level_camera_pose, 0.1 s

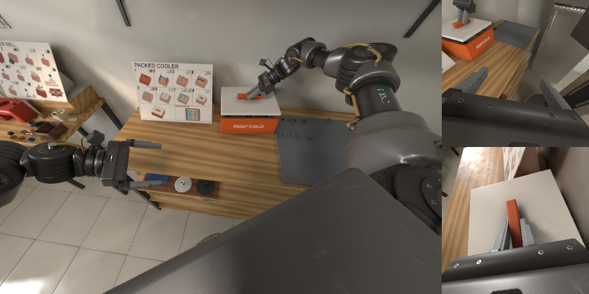R 146 434 664, -71 71 1, 1 0 100, 22. L -188 372 225, 87 43 24, 20 13 -97, 110. Base. Camera 597, 0 79 61, 100 0 0
R536608416429571501501500600022 L453593306587543524520513403110 B500500500

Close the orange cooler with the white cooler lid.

R536609416429571501501500600000
